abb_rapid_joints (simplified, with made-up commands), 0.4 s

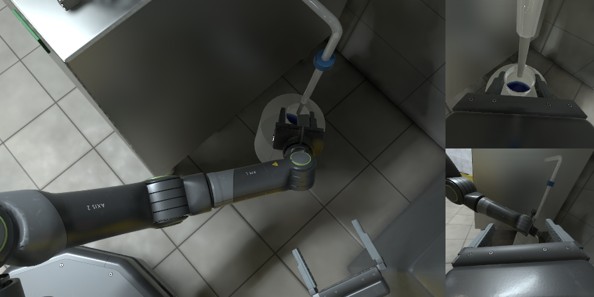R joints 42 -4 58 86 -85 79, 592 84 452, -11 99 -7, 93 13 34, 110. L joints 38 6 46 -47 -68 82, 683 386 258, 36 73 -58, 90 -44 -1, 60. Torso joints 193. Camera 399 104 1232, 8 25 -96, 95 -31 0
T_ROB_R: MoveAbsJ [42.4,-4.1,57.8,85.6,-84.8,78.5], v10, fine, tool0;
T_ROB_R: g_MoveTo 110.0;
T_ROB_L: MoveAbsJ [38.4,6.3,45.8,-46.8,-68.1,82.3], v10, fine, tool0;
T_ROB_L: g_MoveTo 60.4;
Set_torso [193.5];

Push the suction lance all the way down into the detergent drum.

T_ROB_R: MoveAbsJ [42.5,-4.1,57.7,85.6,-84.8,78.5], v10, fine, tool0;
T_ROB_L: MoveAbsJ [38.2,6.2,45.4,-47.2,-67.7,83.0], v10, fine, tool0;
T_ROB_L: g_MoveTo 76.2;
